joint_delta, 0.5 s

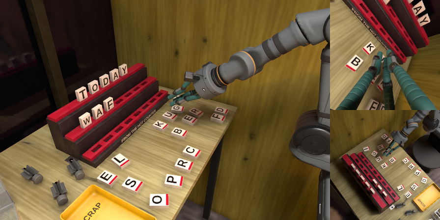R joints 4 -3 -1 134 11 -3 78, 665 -25 118, 77 -3 -64, 64 5 76, 14. Torso joints 576. Base. Camera 323 637 571, 41 -72 -55, -87 -50 0

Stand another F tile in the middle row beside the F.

R642456485431373847374500 B500500500
